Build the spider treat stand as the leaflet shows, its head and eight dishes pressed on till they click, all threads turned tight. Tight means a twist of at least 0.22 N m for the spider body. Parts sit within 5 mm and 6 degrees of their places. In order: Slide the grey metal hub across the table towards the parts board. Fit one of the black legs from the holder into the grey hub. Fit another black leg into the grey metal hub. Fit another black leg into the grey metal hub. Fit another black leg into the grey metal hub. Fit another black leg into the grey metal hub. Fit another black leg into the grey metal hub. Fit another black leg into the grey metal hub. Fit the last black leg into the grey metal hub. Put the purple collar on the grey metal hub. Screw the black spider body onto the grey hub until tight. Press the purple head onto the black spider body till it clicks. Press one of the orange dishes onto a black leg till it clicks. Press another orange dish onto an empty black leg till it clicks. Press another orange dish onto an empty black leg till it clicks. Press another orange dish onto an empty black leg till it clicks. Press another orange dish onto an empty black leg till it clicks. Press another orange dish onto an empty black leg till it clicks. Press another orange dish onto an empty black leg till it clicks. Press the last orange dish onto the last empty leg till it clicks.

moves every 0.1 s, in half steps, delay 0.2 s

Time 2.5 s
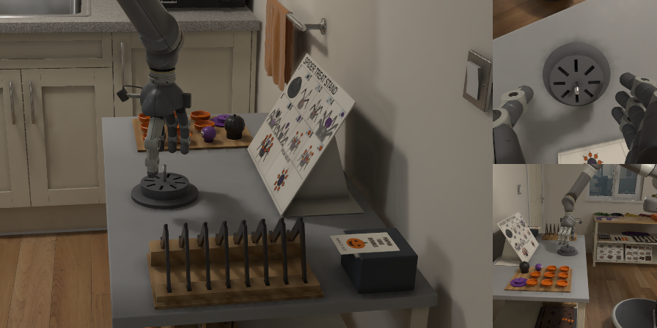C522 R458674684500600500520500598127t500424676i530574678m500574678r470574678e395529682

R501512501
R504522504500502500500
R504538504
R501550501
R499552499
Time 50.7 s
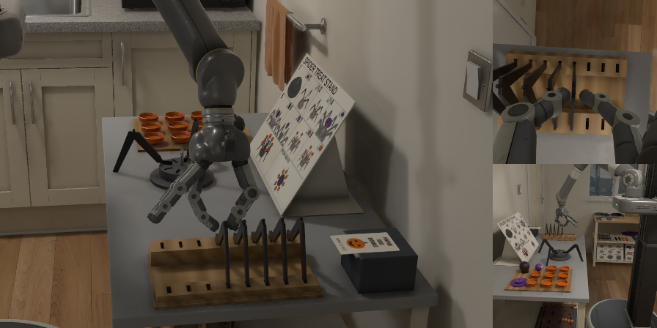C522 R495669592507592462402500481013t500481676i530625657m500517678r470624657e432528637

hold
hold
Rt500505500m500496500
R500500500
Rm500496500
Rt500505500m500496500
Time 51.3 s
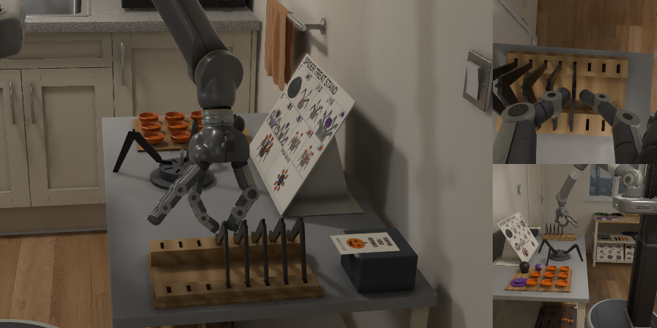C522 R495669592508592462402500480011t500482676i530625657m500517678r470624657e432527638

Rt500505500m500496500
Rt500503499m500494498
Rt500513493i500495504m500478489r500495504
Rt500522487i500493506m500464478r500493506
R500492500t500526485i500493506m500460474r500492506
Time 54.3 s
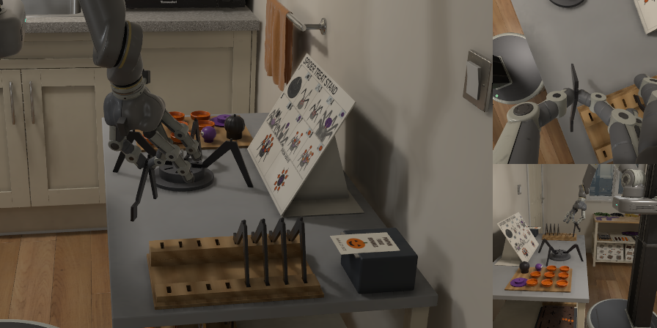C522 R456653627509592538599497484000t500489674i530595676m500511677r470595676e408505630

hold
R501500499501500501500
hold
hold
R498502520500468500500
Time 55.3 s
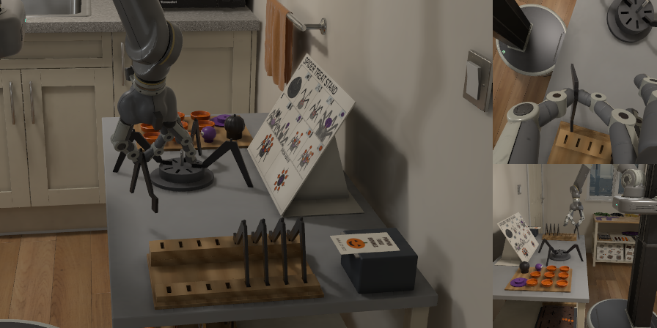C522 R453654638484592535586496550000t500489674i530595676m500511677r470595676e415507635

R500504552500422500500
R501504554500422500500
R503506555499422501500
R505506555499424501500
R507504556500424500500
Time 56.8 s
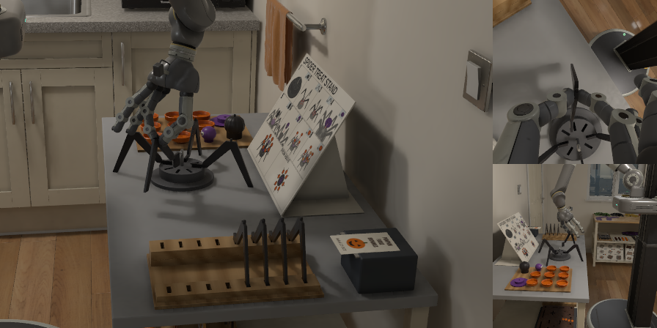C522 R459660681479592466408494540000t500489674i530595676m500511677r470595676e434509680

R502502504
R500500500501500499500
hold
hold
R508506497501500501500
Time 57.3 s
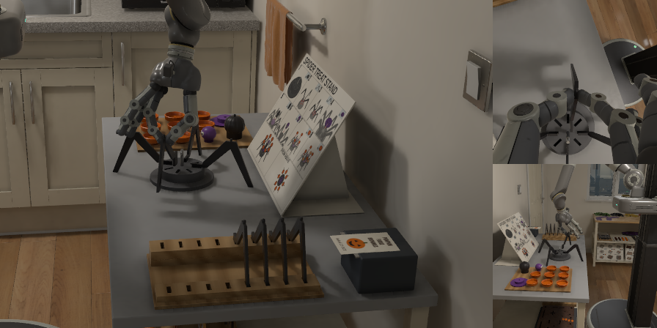C522 R460662685486592463403494522000t500489674i530595676m500511677r470595676e435510684

R514514494502500504500
R510516496
R504510498
R499508501
R499508501
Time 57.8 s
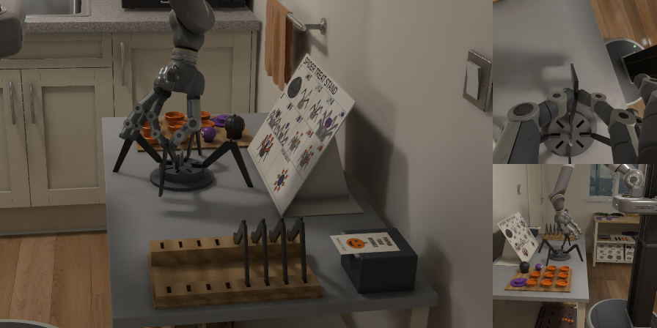C522 R462664684484592464403492522000t500489674i530595676m500511677r470595676e437513683

R500510500
R501512499
hold
R500502500
hold
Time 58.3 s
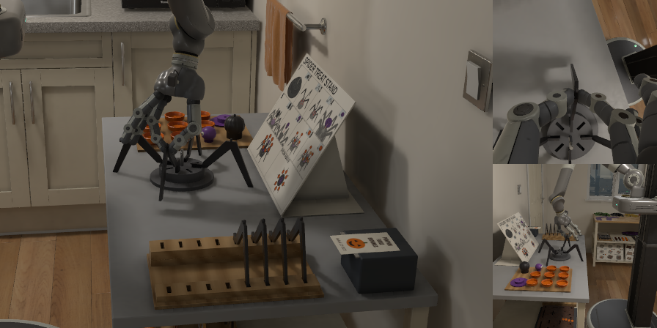C522 R462667684484592464403492522000t500489674i530595676m500511677r470595676e438515684

hold
R500512500t500513494m500478489
R500524500t500499500m500499500
R500520500t500498500m500501500
R500508500t500498500m500502500
R499500499t500498499m500502499
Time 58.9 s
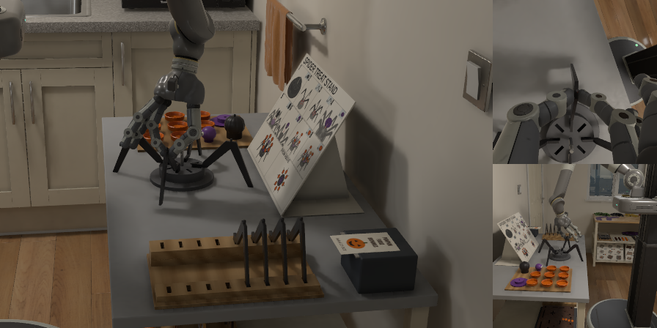C522 R462670684484592464403492522001t500488675i530595676m500512677r470595676e440517684

R499492499
R501472499500502500500m500501500
R503454497500508500500t500498500i500505498r500505498
R508452483500530500500t500497501i500517491m500501501r500515492
R515462470500552500500t500497501i500520489m500501500r500517491
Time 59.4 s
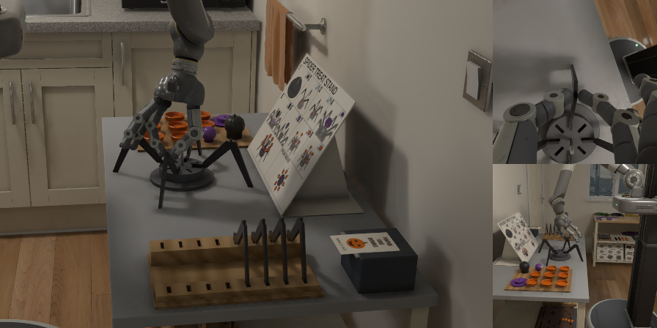C522 R462668684484592464403492523006t500485674i530595676m500515677r470595676e439515684

R522474460500568500500t500497501i500519488m500501500r500516490
R522482457500574500500t500498501i500514490m500501500r500514490
R520488456500576500500i500509493r500512491
R520492456500576500500
R522492454500576500500i500503497r500504496
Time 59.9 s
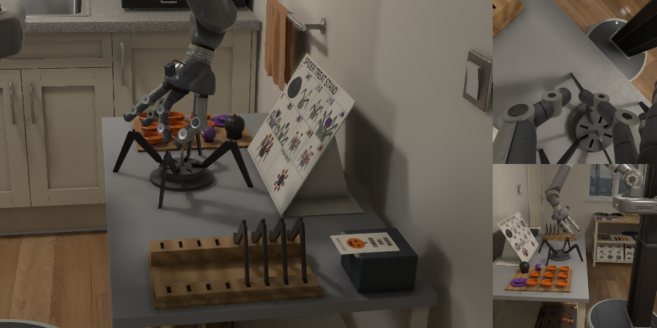C522 R467658675468592478430493572011t500482675i530621661m500516678r470618662e436513670

R519492454499574499500
R517494453499574499500r500501499
R519496454500574500500r500503497
R519496454500576500500r500503497
R517498456500576500500r500505496
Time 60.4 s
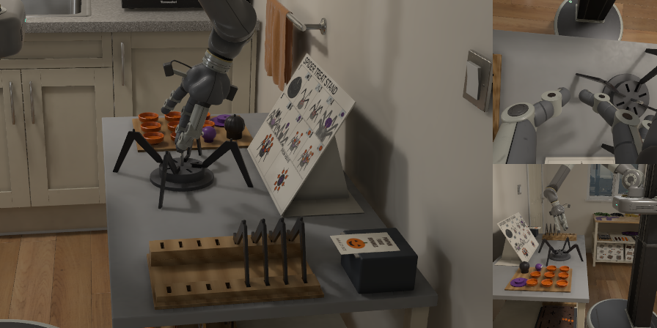C522 R472656663461592503495494600012t500481676i530624657m500516678r470621661e435517657

R516498457500574500500
R515498456500574500500r500505496
R515498456500576500500
R516498457500576500500
R516498457499574499500
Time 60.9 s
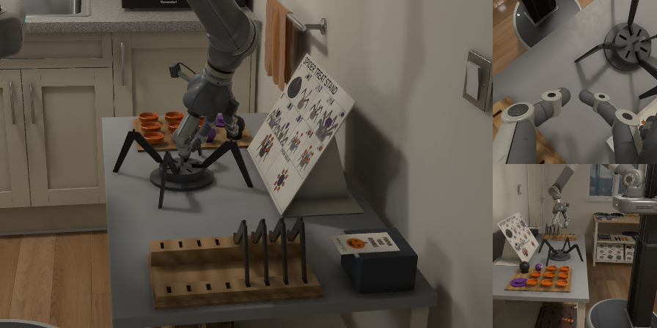C522 R477656653471592526557495582012t500481676i530624657m500516678r470623658e432518647

R515498459499574499500
R515498459500574500500
R513498457501576499500
R515500459501576499500
R513500463500570500500
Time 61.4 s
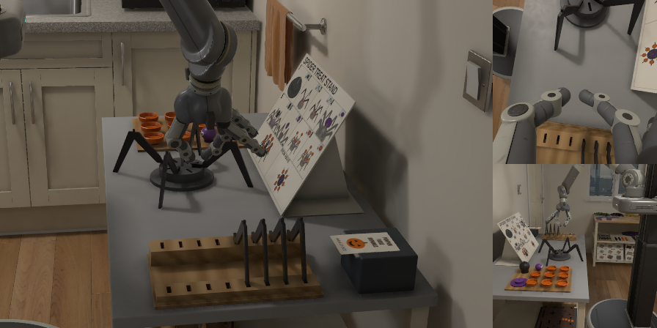C522 R482655642494592538597497523012t500481676i530624657m500516678r470625657e426516639

R507500479499542499500
R503498494499514499500
hold
hold
R507502484500530500500
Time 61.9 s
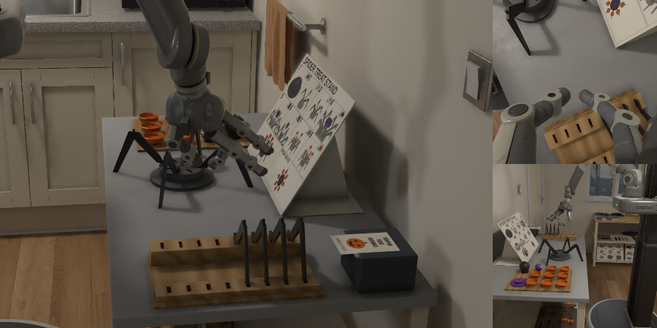C522 R485655634513592537597497475012t500481676i530624657m500516678r470625657e422513637

R513502469500562500500
R513500460500576500500
R515500461500576500500
R516500463500576500500
R516502463500576500500
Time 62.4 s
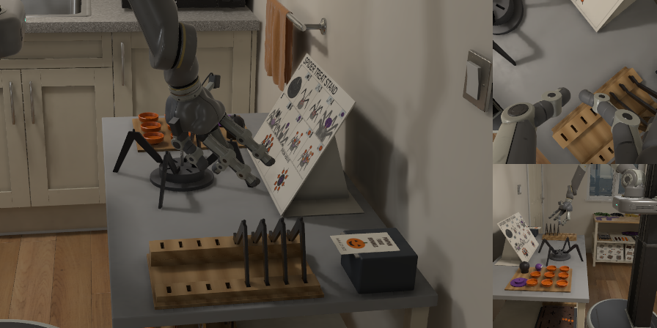C522 R488655627527592528576497435012t500481676i530624657m500516678r470625657e420510637

R518502461500576500500
R519502463500576500500
R519500463499576499500
R519502466499576499500
R518502467499572499500
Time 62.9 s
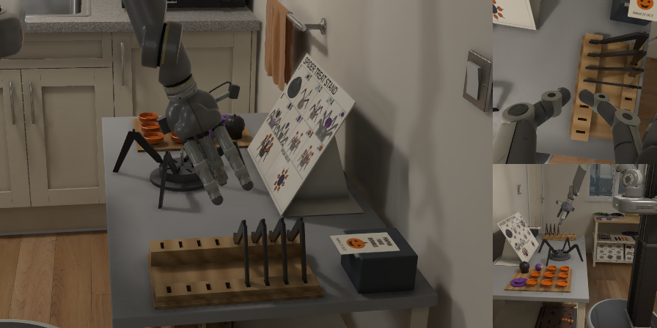C522 R493656617538592507521499402012t500481676i530624657m500516678r470625657e422509642

R518502470500566500500
R518504470500562500500
R519504471497558500500
R518502473497558500500
R519502471499560499500
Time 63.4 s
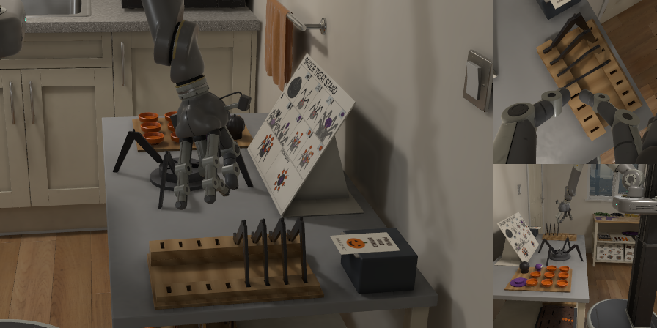C522 R497657607534592483456500410012t500481676i530624657m500516678r470625657e433512659

R521502470497560500500
R521504470499560501500
R521504470497562500500
R518508470497558500500
R514510477497544500500
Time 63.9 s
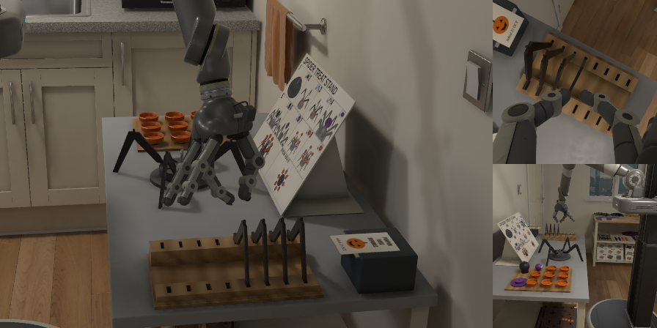C522 R501658599520593468415500448012t500481676i530624657m500516678r470625657e447533688

R508510486499528499500
R503504494499512499500
hold
hold
hold
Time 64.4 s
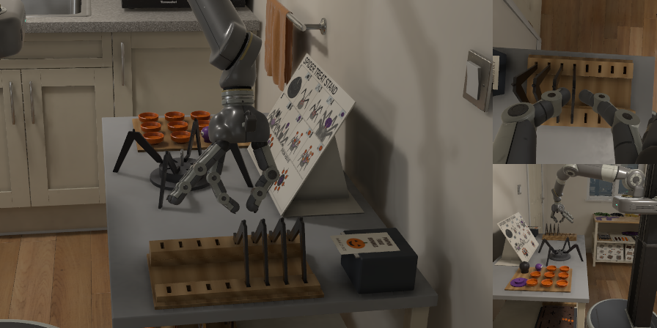C522 R504660593507592462402500481012t500481676i530624657m500516678r470625657e452551694

R501514499
R501526499
R500534497
R499534499
R497528500
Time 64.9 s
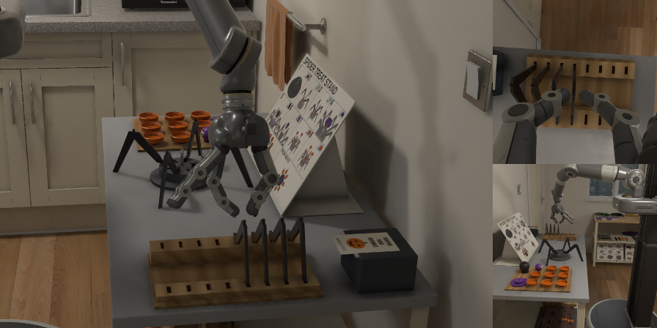C522 R504662593508592461402500481012t500481676i530624657m500516678r470625657e452553694

R501518501
R501508501
hold
hold
Rt500504500m500497500
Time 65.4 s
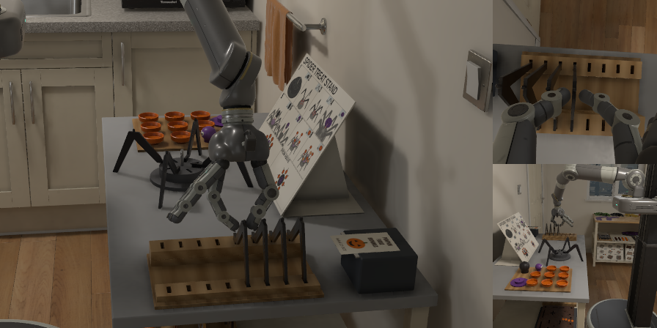C522 R504669593508592461402500481012t500481676i530624657m500516678r470625657e453557693

Rm500496500
Rt500504500
Rt500504500m500496500
Rt500504500m500496500
Rt500501500m500499500
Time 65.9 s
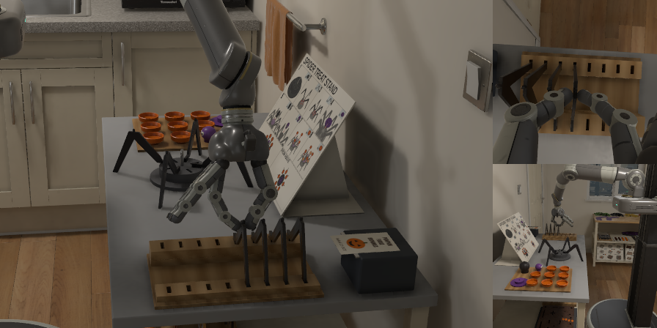C522 R504669593508592461402500481004t500485676i530624657m500513678r470625657e453557693

Rt500510495i500497503m500484492r500497503
Rt500520490i500493506m500469483r500493506
R500498500t500527485i500493506m500460474r500493506
R500484500t500525486i500492506m500461476r500492506
R497466503500498500500t500526486i500492506r500492506
R488450513500494500500i500492506m500461475r500492506
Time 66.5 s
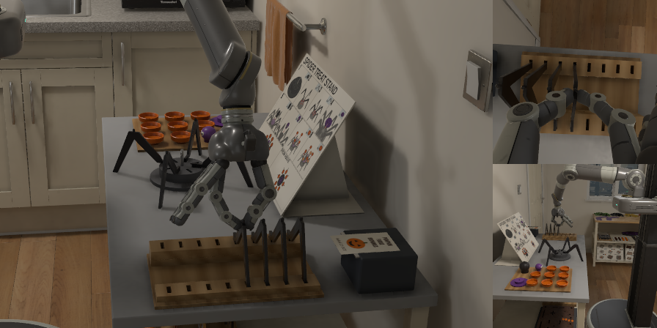C522 R504668593508592461402500481000t500488675i530618662m500510677r470619662e453556693

R472440526501488501500i500492505r500492505
R452444551501476501500i500492505r500492505e471408539
R434454575499466501500i500492505r500492505e459398555
R430462588499462501500i500492504r500492505e449392545
R437466589500462503500
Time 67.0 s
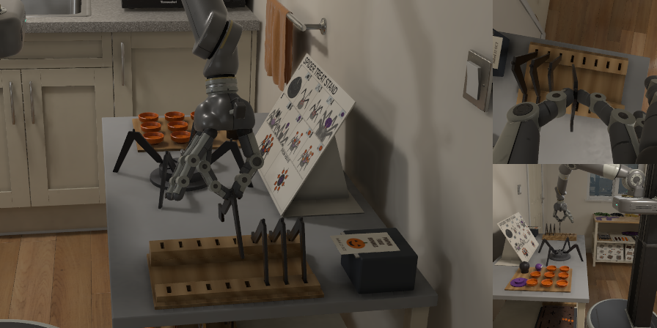C522 R495654604514592463407500463000t500488675i530605672m500510677r470605671e446534702

R443468589500460503500
R447468593500458503500i500495502r500499500
R453468596500458503500
R462470594500458503500
R468474591500458503500r500497501e433432477
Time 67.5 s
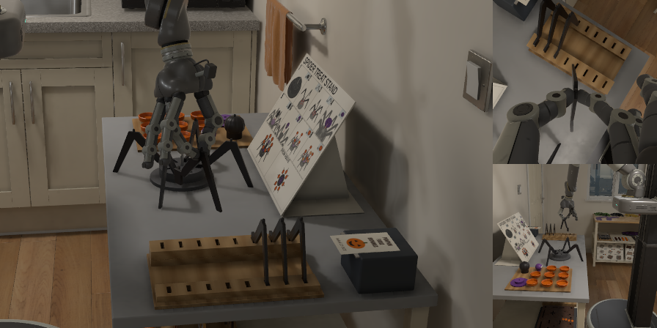C522 R479644630527592470428498431000t500488675i530596675m500510677r470599675e427502700

R474476594500458503500e444452510
R478476601501456501500
R484478609501452501500r500497501
R488478616499450501500
R497480619499448501500
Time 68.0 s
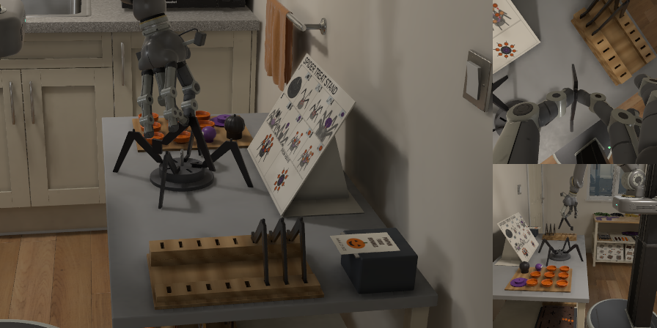C522 R473637654535592481458497409000t500488675i530595676m500510677r470597675e413490701

R507486623500448500500
R515494623500448500500
R524500620500450500500e489502526
R531508618500450500500e506514531
R539520615500452500500
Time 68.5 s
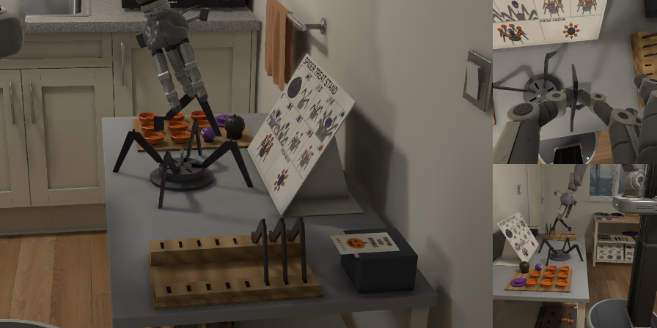C522 R475633688540592498506495400000t500488675i530595676m500510677r470594676e401485709

R546540608500456500500
R549558597500462500500
R544576575500470500500
R535588553501478499500
R522582529501488499500
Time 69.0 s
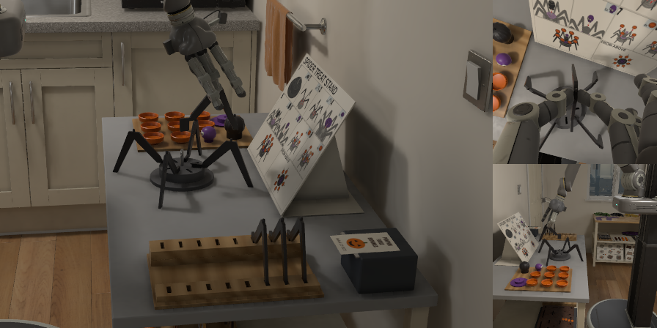C522 R486644718537592512546493411000t500488675i530595676m500510677r470594676e408494721

R512568511501494499500
R504542501
R503516497
R500502497
hold
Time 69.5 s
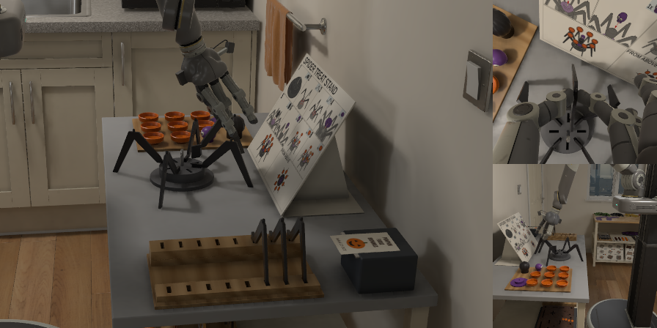C522 R490661724536592516554494416000t500488675i530595676m500510677r470594676e420512732

Rt500525486i500502499r500503499
Ri500515492r500515492
Ri500517491r500517491
Ri500516490r500516490
Ri500514490r500515490
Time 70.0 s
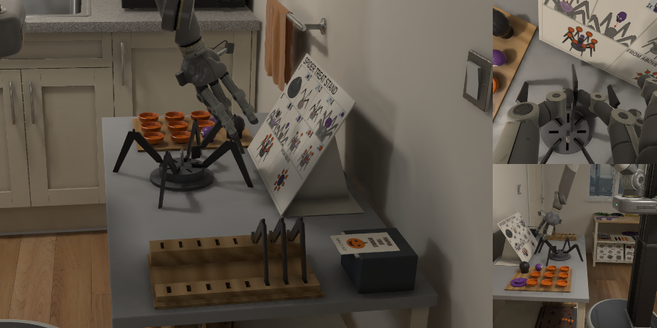C522 R490661724536592516554494416000t500488675i530607670m500510677r470606670e420512732

Ri500511492r500511491
hold
Rr500503497
hold
hold
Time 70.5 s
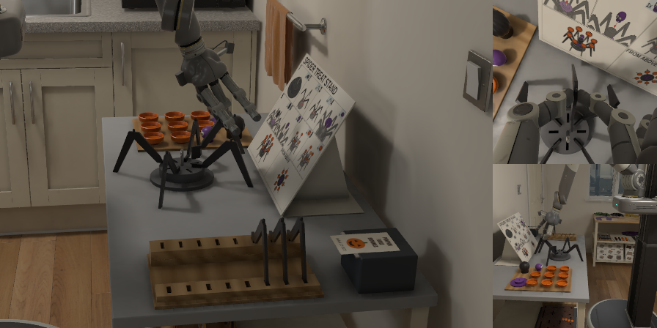C522 R490661724536592516553494416000t500488675i530622659m500510677r470618663e420512732

R499508504
R496514510501500501500
R497514509
R499510501
R499508499
R500508500
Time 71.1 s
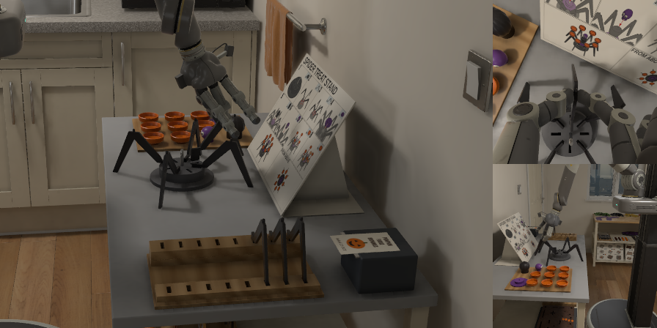C522 R490664725536592517553495416000t500488675i530622659m500510677r470619662e421514733

R501510501
R500512500
hold
hold
R501500499
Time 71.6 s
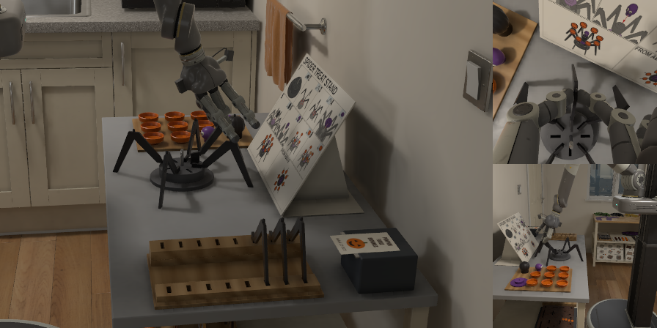C522 R489667725535592517554495416000t500488675i530622659m500510677r470619662e422517735

hold
hold
hold
R500512500t500513494m500479490r500503497
R500524500t500499500m500499500r500501500
R500520500t500498500m500501500
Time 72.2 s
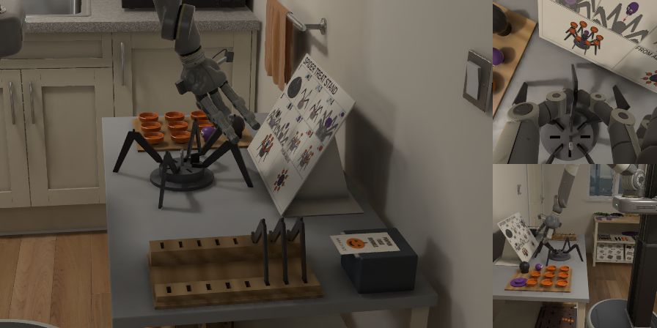C522 R490667725536592517553495416000t500488675i530622659m500510677r470619662e422517735

R499510499t500498500m500502500r500501499
R499500499t500498499m500502499r500500501
R500492500t500498500r500498502
R500472500m500501500r500499500
R501454493500504500500i500501499m500501500r500503498
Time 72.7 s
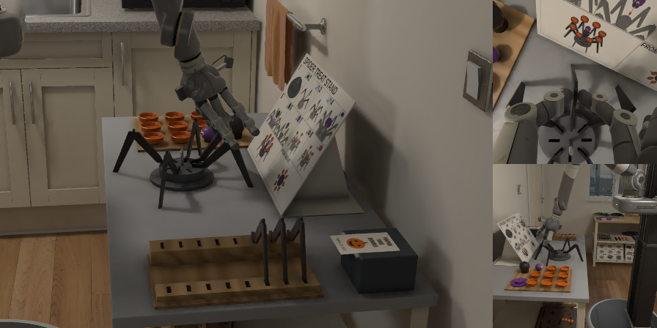C522 R490670725536592517554495416006t500485675i530622659m500514677r470618663e423520737

R505448463500516500500t500498501m500502501r500506495
R513454429501530501500t500497501i500502498m500502501r500505496
R516466402501542501500i500502498m500502501r500505495e507468449
R520478389501548501500r500504496e516480449
R519486385501550501500m500501500r500504496e520490450
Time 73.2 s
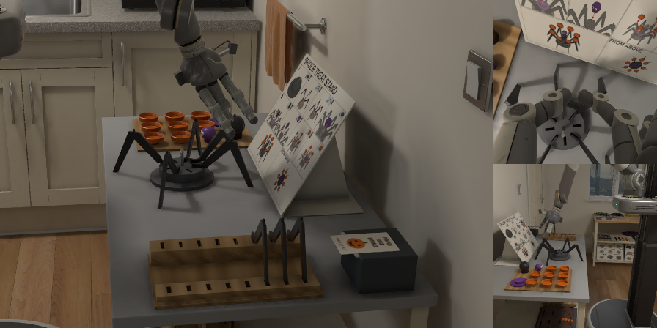C522 R492658711538592509535495406010t500482676i530623658m500516678r470621660e421509727

R520490384500550500500e521494449
R522492385500550500500t500499500
R522494388500548500500
R518496401500542500500
R515498418500536500500
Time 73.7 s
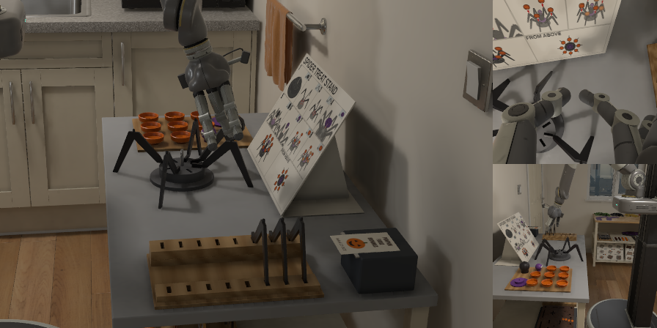C522 R497656682539592494492497400012t500481676i530624657m500517678r470620661e426507715

R515498423501534499500e518508467
R514500422501534499500e519528515
R514502422500536500500e521542539
R518500418500538500500e523550539
R520500401500544500500e532562530
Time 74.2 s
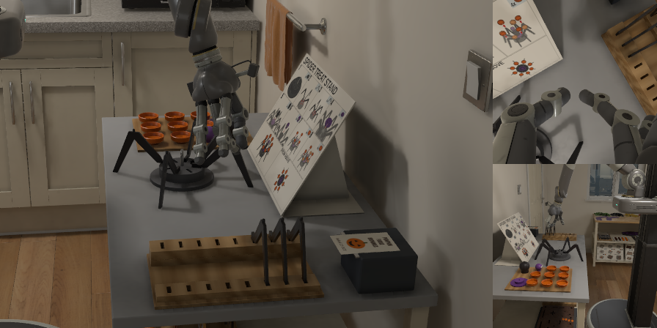C522 R501656656534592481455498411013t500481676i530624657m500517678r470620661e433512706

R522502388499548499500e539572518
R523504384499550499500
R523504384500552497500
R523504384500552497500
R521506382499550499500
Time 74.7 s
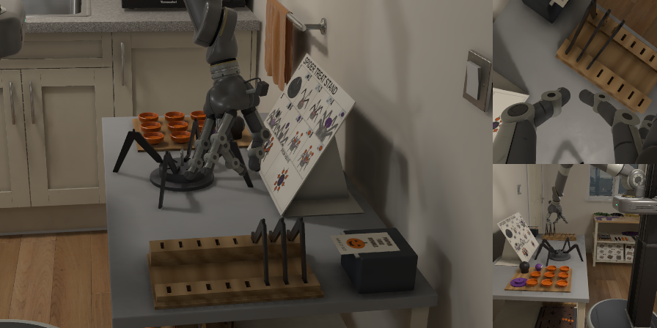C522 R507656626523592469421499439013t500481676i530624657m500517678r470620661e444533710

R522510391499546499500
R519510402500542497500
R515512423500532497500
R510512446499522499500
R505508474
